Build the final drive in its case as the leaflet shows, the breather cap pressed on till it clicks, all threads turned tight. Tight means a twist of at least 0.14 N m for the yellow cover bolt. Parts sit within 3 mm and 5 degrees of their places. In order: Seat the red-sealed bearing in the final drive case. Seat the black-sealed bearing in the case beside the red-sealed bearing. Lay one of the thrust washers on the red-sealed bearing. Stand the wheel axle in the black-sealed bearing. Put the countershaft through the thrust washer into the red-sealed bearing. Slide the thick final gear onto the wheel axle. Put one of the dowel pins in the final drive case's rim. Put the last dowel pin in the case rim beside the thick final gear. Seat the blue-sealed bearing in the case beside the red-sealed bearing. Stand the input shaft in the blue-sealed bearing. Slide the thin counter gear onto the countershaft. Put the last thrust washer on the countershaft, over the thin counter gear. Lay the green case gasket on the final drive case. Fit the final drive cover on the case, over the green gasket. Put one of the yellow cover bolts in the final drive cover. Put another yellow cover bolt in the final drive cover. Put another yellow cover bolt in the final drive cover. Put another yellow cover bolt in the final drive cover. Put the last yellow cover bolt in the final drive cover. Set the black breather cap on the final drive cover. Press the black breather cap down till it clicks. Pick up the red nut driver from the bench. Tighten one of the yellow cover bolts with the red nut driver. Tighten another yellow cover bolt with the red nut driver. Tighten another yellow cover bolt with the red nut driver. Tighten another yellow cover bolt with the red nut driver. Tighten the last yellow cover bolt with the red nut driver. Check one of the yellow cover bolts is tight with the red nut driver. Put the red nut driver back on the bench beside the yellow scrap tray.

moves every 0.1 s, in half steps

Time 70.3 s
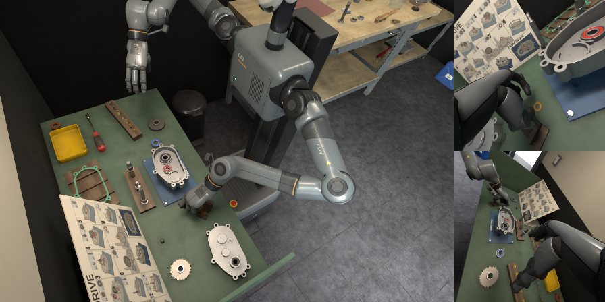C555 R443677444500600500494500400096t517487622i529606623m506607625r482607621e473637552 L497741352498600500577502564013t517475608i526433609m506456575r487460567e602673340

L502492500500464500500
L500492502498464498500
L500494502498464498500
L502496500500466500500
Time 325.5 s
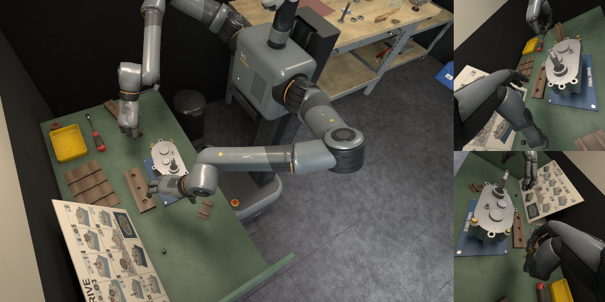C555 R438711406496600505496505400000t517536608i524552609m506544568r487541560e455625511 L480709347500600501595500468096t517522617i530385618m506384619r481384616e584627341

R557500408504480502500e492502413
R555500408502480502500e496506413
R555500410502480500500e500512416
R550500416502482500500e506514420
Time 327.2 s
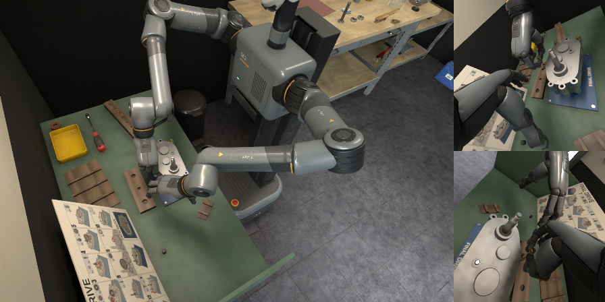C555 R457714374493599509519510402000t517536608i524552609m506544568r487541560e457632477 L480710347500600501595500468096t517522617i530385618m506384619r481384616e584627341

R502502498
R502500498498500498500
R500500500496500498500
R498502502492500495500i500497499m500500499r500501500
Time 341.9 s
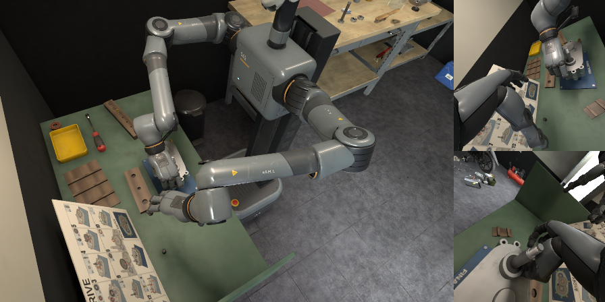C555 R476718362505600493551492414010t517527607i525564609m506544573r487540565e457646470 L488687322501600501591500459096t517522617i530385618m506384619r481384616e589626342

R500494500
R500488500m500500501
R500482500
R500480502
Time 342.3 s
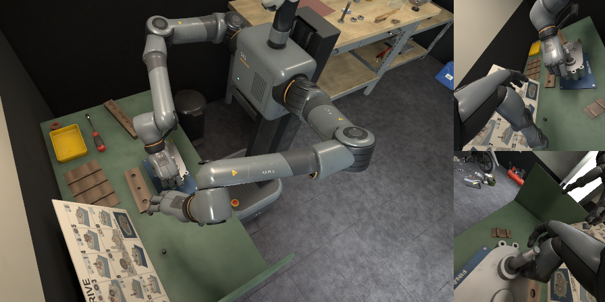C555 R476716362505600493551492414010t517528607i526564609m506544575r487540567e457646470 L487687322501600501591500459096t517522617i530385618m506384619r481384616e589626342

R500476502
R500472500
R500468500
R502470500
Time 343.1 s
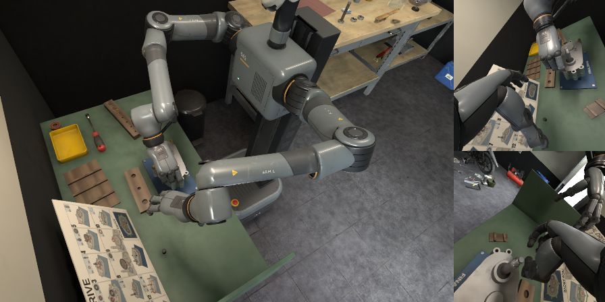C555 R476708362505600493551492414010t517528607i526564609m506544575r487540567e456642472 L488687322501600501591500459096t517522617i530385618m506384619r481384616e589626342

R491500511500502500500i500501500
R482500525500506500500e492488523
R471500540502510500500e489482539
R462500553502512500500e486482551
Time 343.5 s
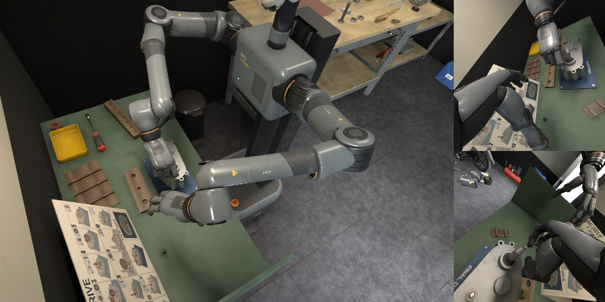C555 R471708368505600494546492412010t517528607i526565609m506544575r487540567e455640476 L488687322501600501591500459096t517522617i530385618m506384619r481384616e589626342

R451500565502516500500e487476565
R442500576502520498500e488476575
R438498584502522500500e492476582
R435500587504522500500e496482582
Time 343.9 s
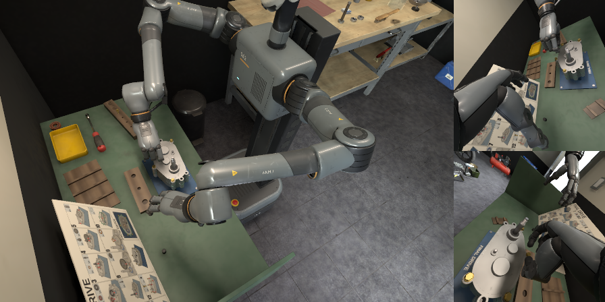C555 R458708385504600494532493406010t517528607i526565609m506544575r487540567e452635493 L487687322501600501591500459096t517522617i530385618m506384619r481384616e589626342

R435500587504522500500e502484580
R435500585504522500500e506486577
R435500585504522500500e510488575
R435500587504522500500e515490573
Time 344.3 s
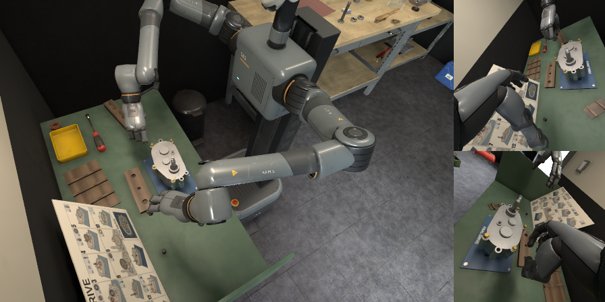C555 R443708404503600496515495401010t517528607i526565609m506544575r487540567e453632510 L487687322501600501591500459096t517522617i530385618m506384619r481384616e589626342

R435500587504522500500e517494569
R435502585502522500500e519496566
R435510585502520500500
R436520583504520500500
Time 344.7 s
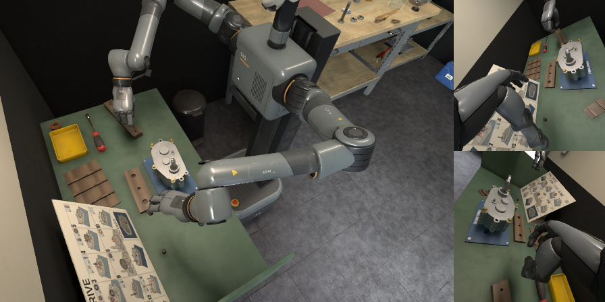C555 R429709423502600497499497400010t517528607i526565609m506544575r487540567e457631525 L488687322501600501591500459096t517522617i530385618m506384619r481384616e589626342

R438534582504522500500
R440544578502524500500e515508537
R442550576502524500500e512508529
R442550576502522502500e510512525
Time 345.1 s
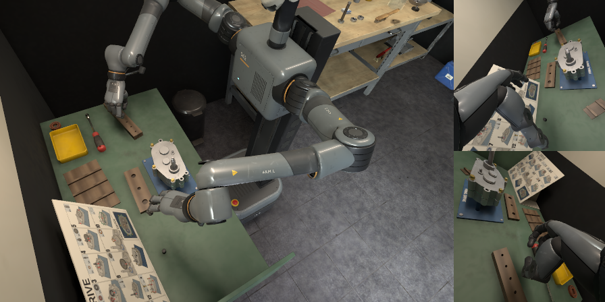C555 R416719440501600498482498402010t517528607i526565609m506544575r487540567e460634533 L488687322501600501591500459096t517522617i530385618m506384619r481384616e589626342

R446552574504522502500
R449548568504520502500
R455542559502518502500
R464534547500514502500
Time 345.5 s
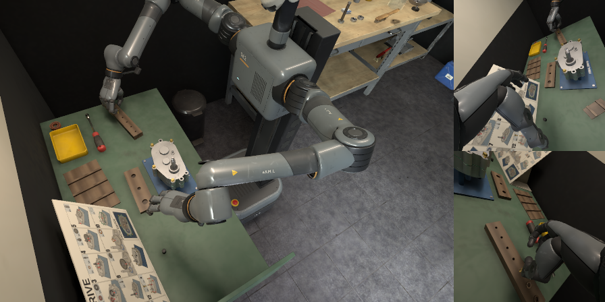C555 R405729454500600500468500405010t517528607i526565609m506544575r487540567e461637537 L487687322501600501591500459096t517522617i530385618m506384619r481384616e589626342

R473524534500510500500
R482516525502508500500
R491508511
hold
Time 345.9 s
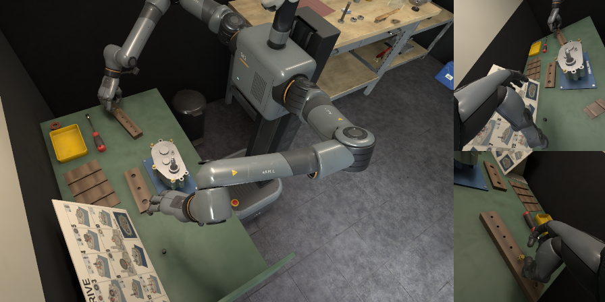C555 R401732459500600500463500407010t517528607i526565609m506544575r487540567e461639538 L487687322501600501591500459096t517522617i530385618m506384619r481384616e589626342

hold
hold
R502512500
R502524502
R500530502e493504489
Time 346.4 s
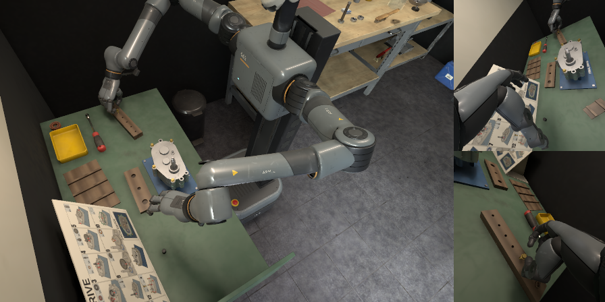C555 R402735459500600501464500407010t517528607i526565609m506544575r487540567e461640537 L488687322501600501591500459096t517522617i530385618m506384619r481384616e589626342

R498532500
R500528500
R502522502
R500516502
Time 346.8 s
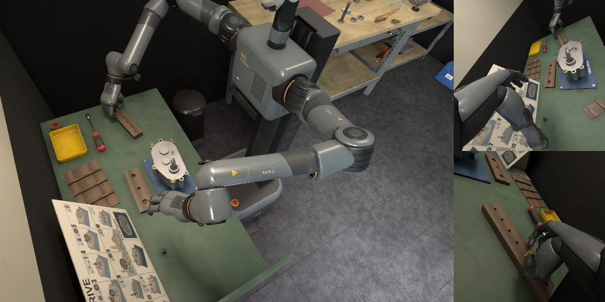C555 R402741459500600500464500407010t517528607i526565609m506544575r487540567e459642535 L487687322501600501591500459096t517522617i530385618m506384619r481384616e589626342

R500514500
hold
hold
hold
Rt500505500i500495500
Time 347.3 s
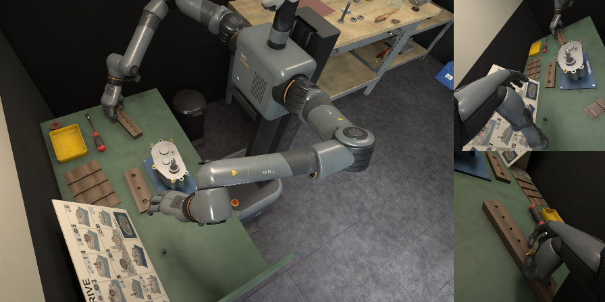C555 R402743459500600500464500407010t517528607i526565609m506544575r487540567e459642535 L487687322501600501591500459096t517522617i530385618m506384619r481384616e589626342

R500500500
hold
Ri500495500
Ri500495500
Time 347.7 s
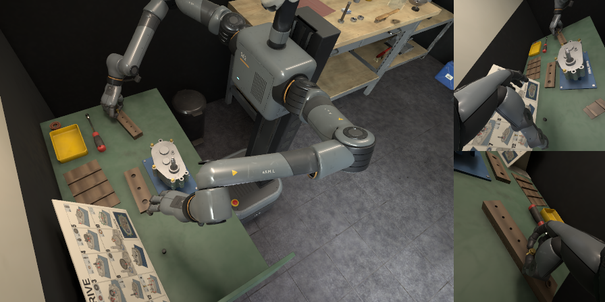C555 R402743459500600500464500407003t517532607i525560609m506544575r487540567e459642535 L487687322501600501591500459096t517522617i530385618m506384619r481384616e589626342

Rt500501500
Rt500503500i500495500
Rt500504500i500495500
Rt500504500i500495500
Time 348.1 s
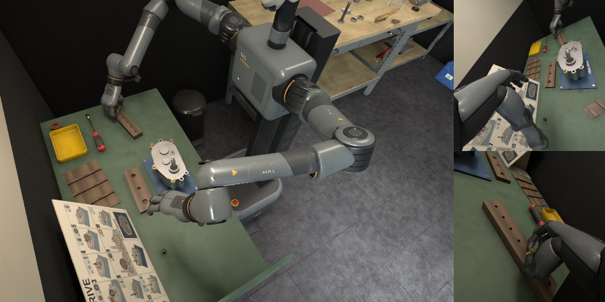C555 R402743459500600500464500407000t517535607i525554609m506544575r487540567e459642535 L488687322501600501591500459096t517522617i530385618m506384619r481384616e589626342

Rt500499500i500499500
Rt501501499i500498498m500500499r500500499
Rt501502499m500500497r500500497
Rt501504498i500497498
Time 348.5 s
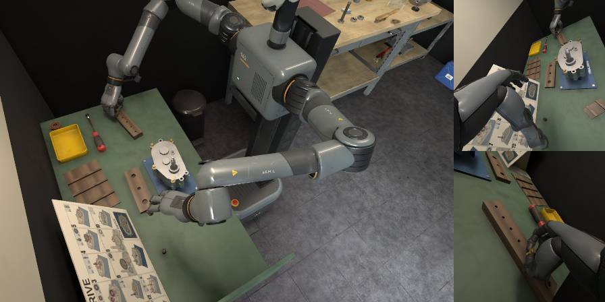C555 R402743459500600500464500407000t517535607i524552608m506544574r487540566e459642535 L488687322501600501591500459096t517522617i530385618m506384619r481384616e589626342

Rt500504499m500500497r500500497
R500496500m500500497r500500497
R500490500m500500497
R500486500m500500497r500500497
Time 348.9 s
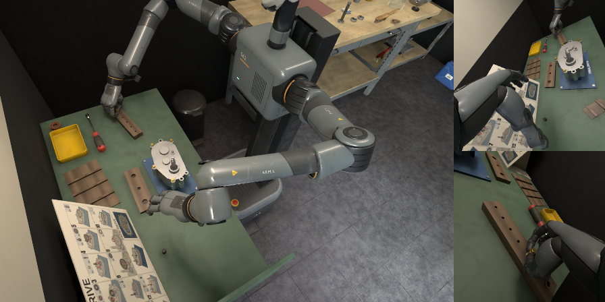C555 R402742459500600500464500407000t517536607i524553608m506544570r487541562e459642535 L487687322501600501591500459096t517522617i530385618m506384619r481384616e589626342

R500484500
R500482500
R502482500
R502480500
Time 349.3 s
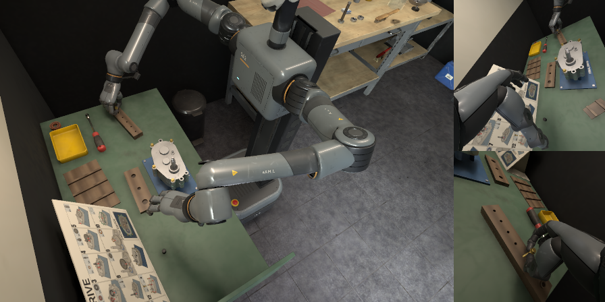C555 R402738459500600500464500407000t517536607i524553608m506544568r487540560e460641536 L487687322501600501591500459096t517522617i530385618m506384619r481384616e589626342

R500476500
R500472500
R500468500
R500472500
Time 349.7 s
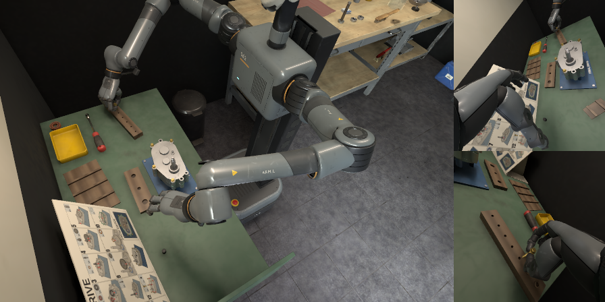C555 R402732459500600500463500407000t517536607i524553608m506544568r487540560e461639538 L487687322501600501591500459096t517522617i530385618m506384619r481384616e589626342

hold
hold
hold
R506492494500498500500
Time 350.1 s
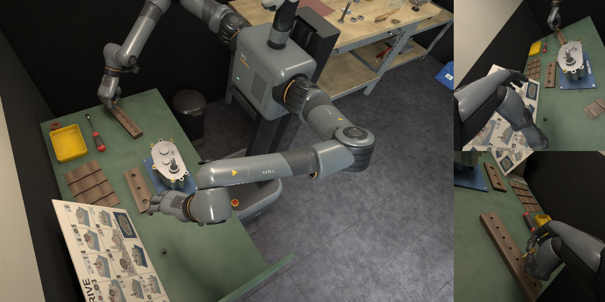C555 R402731459500600500464500407000t517536607i524553608m506544568r487540560e462638539 L487687322501600501591500459096t517522617i530385618m506384619r481384616e589626342

R513480485
R522466476500496502500e506480500
R530456468500494502500
R539444459502492500500
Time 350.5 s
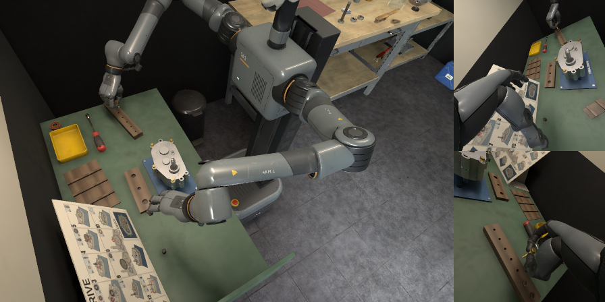C555 R407723453499600500467500406000t517536607i524553608m506544568r487540560e463635539 L488687322501600501591500459096t517522617i530385618m506384619r481384616e589626342

R546438453502490500500
R550430450502490500500
R552426446502490500500
R552426444502488502500
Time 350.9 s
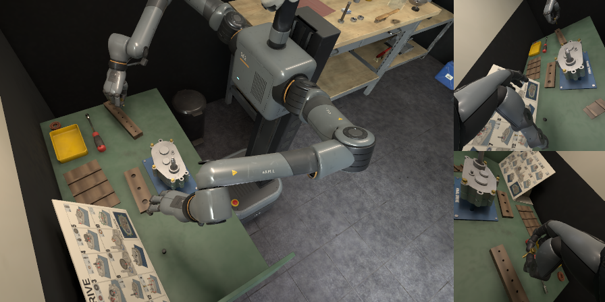C555 R418707442498600502474501403000t517536607i524553608m506544568r487540560e465631539 L488687322501600501591500459096t517522617i530385618m506384619r481384616e589626342

R552428444502488502500e501474486
R554430444500490500500e500472480
R557434440500488500500
R561448436502488500500
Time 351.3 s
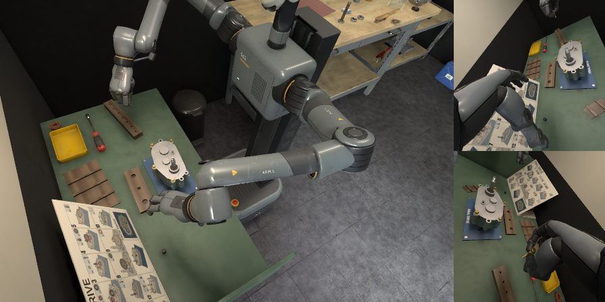C555 R430692429497600502483501401000t517536607i524553608m506544568r487540560e464625535 L488687322501600501591500459096t517522617i530385618m506384619r481384616e589626342

R567462431502490500500
R570478425502490500500e484478449
R572494423502490500500e483478439
R572500423502488502500e483482435
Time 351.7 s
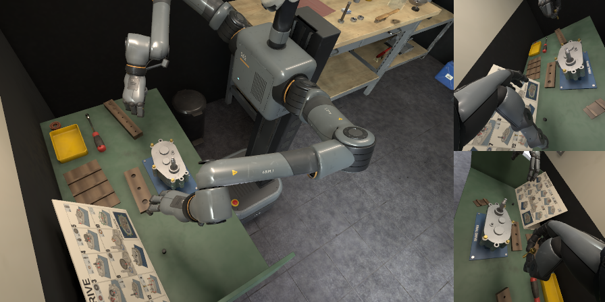C555 R446689413496600504491504401000t517536607i524553608m506544568r487540560e461621524 L487687322501600501591500459096t517522617i530385618m506384619r481384616e589626342

R572500423500486502500e485486431
R574500423500486500500e488488425
R574500423502486500500e492488421
R572500423502486502500e496490417
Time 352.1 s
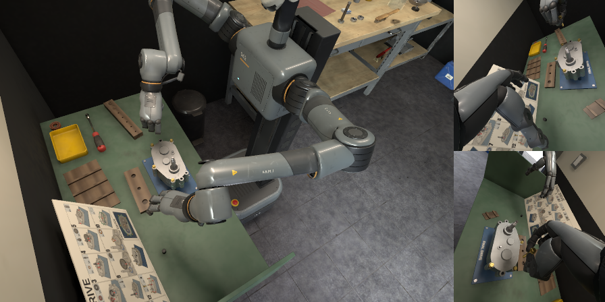C555 R462688396494600505501505400000t517536607i524553608m506544568r487540560e459618507 L487687322501600501591500459096t517522617i530385618m506384619r481384616e589626342

R572498423500486502500e502492416
R572500423500488500500e506494416
R572502425502488500500e511498413
R570514427502486502500e515504413
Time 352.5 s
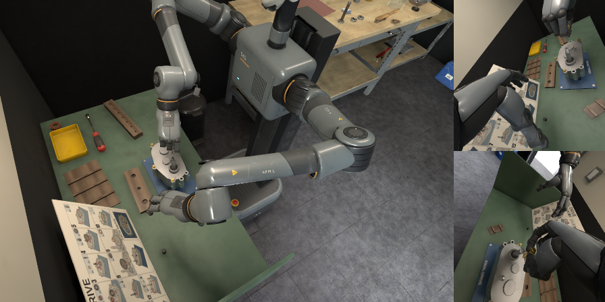C555 R478689379493600507511507401000t517536607i524553608m506544568r487540560e460616488 L488687322501600501591500459096t517522617i530385618m506384619r481384616e589626342

R565532433502486502500e516514417
R546558453500490500500t502503498i500497499m500501499r500501500e509524436
R522578476498494500500
R507578492498496500500
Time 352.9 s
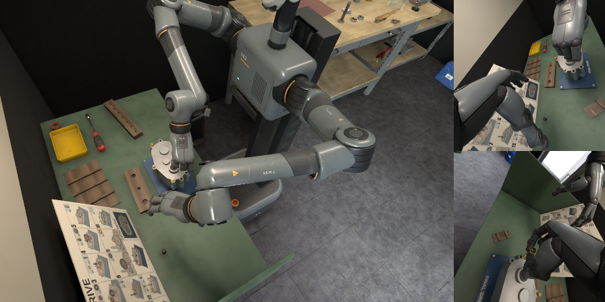C555 R487703370492599507518509402000t517536607i524553609m506545567r487541560e462621473 L488687322501600501591500459096t517522617i530385618m506384619r481384616e589626342

R500566502
R498548504
R500532502
R500518500
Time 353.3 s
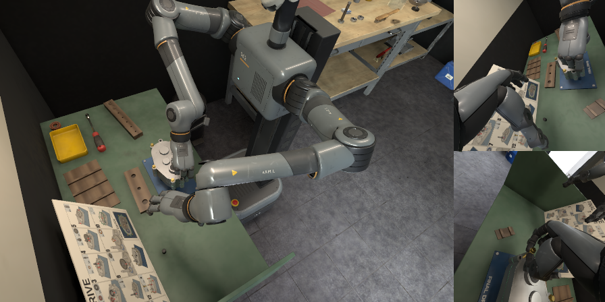C555 R487712370492599507519508402000t517536607i524552609m506545567r487541560e461627471 L488687322501600501591500459096t517522617i530385618m506384619r481384616e589626342

hold
hold
hold
hold
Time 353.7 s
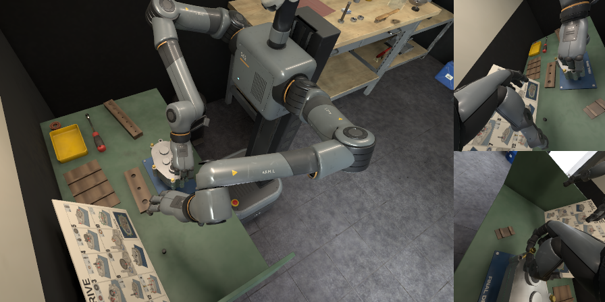C555 R487712370492599506518508402000t517536607i524552609m506545567r487541560e461628471 L487687322501600501591500459096t517522617i530385618m506384619r481384616e589626342

R500502502502500500500
R500504502504500498500
R500506502502500496500
R500506502502500496500e502498498
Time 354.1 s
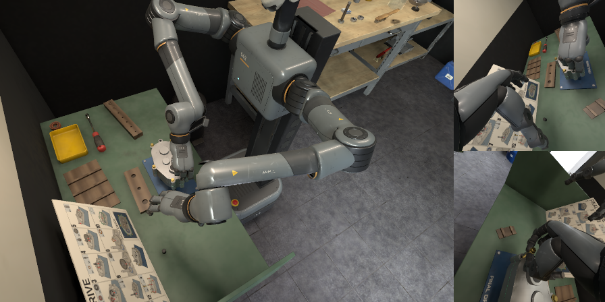C555 R487713371494599508519509402000t517536607i524552609m506545567r487541560e461628470 L488687322501600501591500459096t517522617i530385618m506384619r481384616e589626342

R500504502
R500502500
R500502500
R500502498
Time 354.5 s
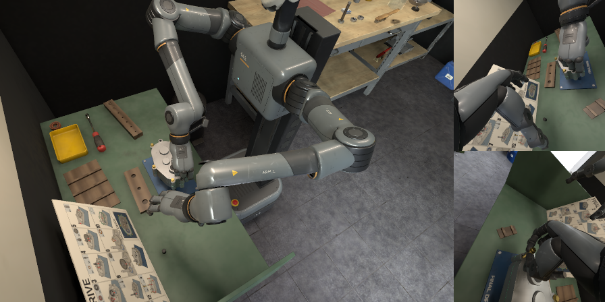C555 R487714371494599509519510402000t517536607i524552609m506545567r487541560e461628470 L488687322501600501591500459096t517522617i530385618m506384619r481384616e589626342

R500502498498500500500
R500502500496500498500
R500502502492500495500
R498504504488500493500t500502499
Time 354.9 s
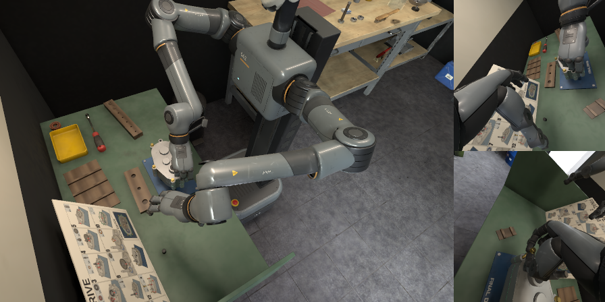C555 R487715370496600505519505402000t518536607i524552609m506545567r487541560e460629471 L488687322501600501591500459096t517522617i530385618m506384619r481384616e589626342

R498508506485500491500
R496512506483500489500
R498516506487500491500
R498516504490500493500t500502500i500498499
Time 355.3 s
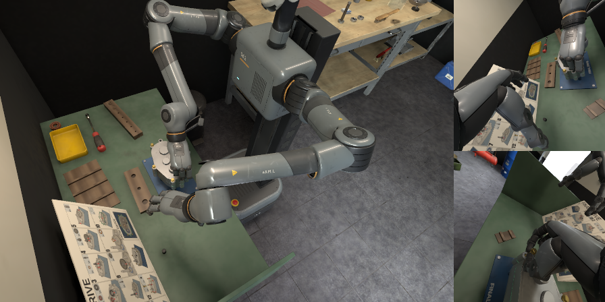C555 R486717371503600494519494402000t517536607i524552609m506545567r487541560e456635477 L487687322501600501591500459096t517522617i530385618m506384619r481384616e589626342

R500510502t500501500i500500499
Rt500499500i500501500
R498502500i500502500
Rt500498500i500503501
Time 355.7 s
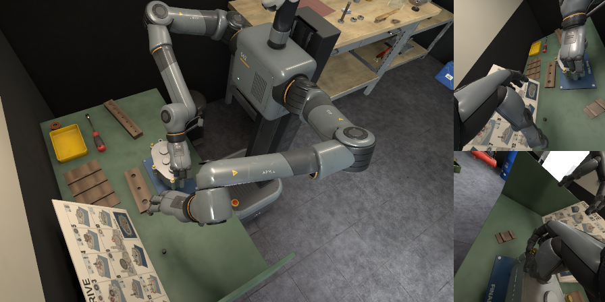C555 R486718371504600493519492402000t517535607i525554609m506545567r487542560e455637478 L488687322501600501591500459096t517522617i530385618m506384619r481384616e589626342

Rt500497500i500503500
Rt501494500i501507500m500500502r500499502
Rt501492500i501509500m500499504r500498504
Rt500495500i501508500m500500505r500498505
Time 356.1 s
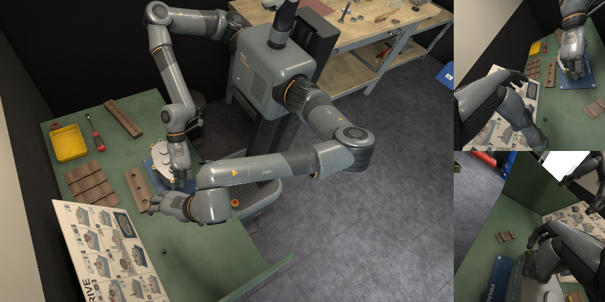C555 R486718371504600493519493402008t518528607i525562609m506544570r487540562e455637478 L488687322501600501591500459096t517522617i530385618m506384619r481384616e589626342

Rt500498501m500499505r500498505
R500498502m500500504r500500505
R500494502r500500505
R498488502
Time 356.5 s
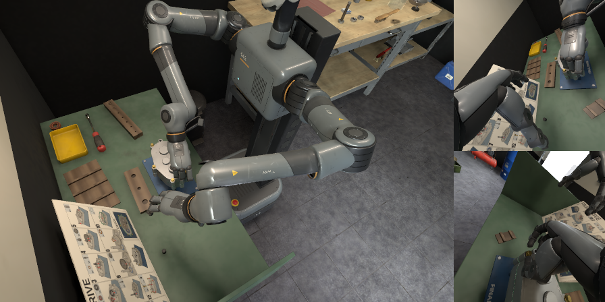C555 R486718371504600493519493402010t518528608i526564609m506544574r487540568e455637478 L488687322501600501591500459096t517522617i530385618m506384619r481384616e589626342

R498484500r500500502
R500480500
R500474502e506476502
R500470502r500500498e508470503
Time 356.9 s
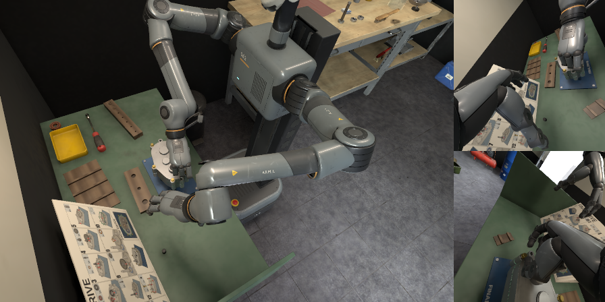C555 R486713371504600493519492402010t518528608i526565609m506544575r487540569e456633478 L487687322501600501591500459096t517522617i530385618m506384619r481384616e589626342

R502468500
R502470500r500500498
R500482500
hold
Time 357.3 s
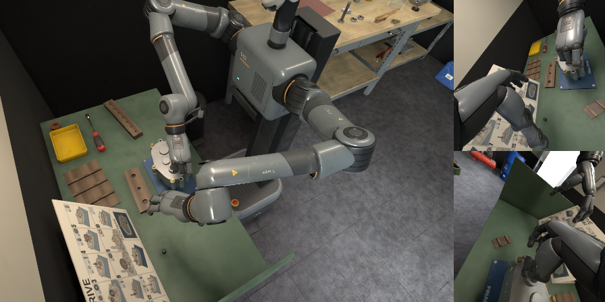C555 R486708371504600493519492402010t518528608i526565609m506544575r487540567e457628479 L488687322501600501591500459096t517522617i530385618m506384619r481384616e589626342

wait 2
Lm500501500
Lt500498501i500503502m500517502r501508502
Lt500495503i499506504m500551491r504541501
Lt500492504i499508505m500563471r506566480
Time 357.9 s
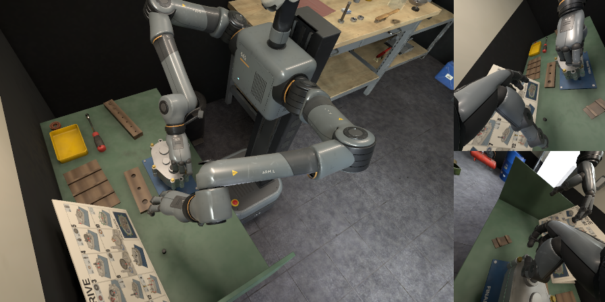C555 R486708371504600493519492402010t518528608i526565609m506544575r487540567e457628479 L488687322501600501591500459096t517520618i530387620m506404620r482397619e589626342

Lt500493504i499507504m500551457r505563454
Lm500525465r502536451
Lm500508482
Lm500502494
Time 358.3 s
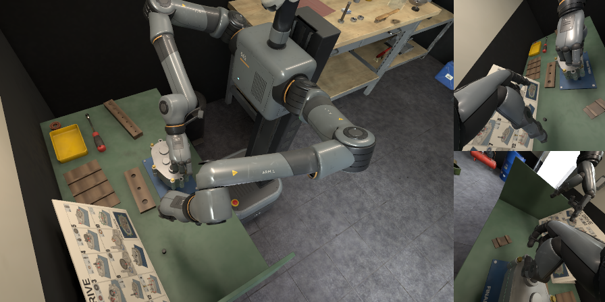C555 R486708371504600493519492402010t518528608i526565609m506544575r487540567e457628479 L488687322501600501591500459072t517514622i529394623m506456577r487460570e589626342

Lr500500497
R500492500 L498504500500498500500t500495502i500506502m500500499
R500480502 L496514498500494502500t500489502i499511502
R496466506500502500500 L494526494500490502500i499511501
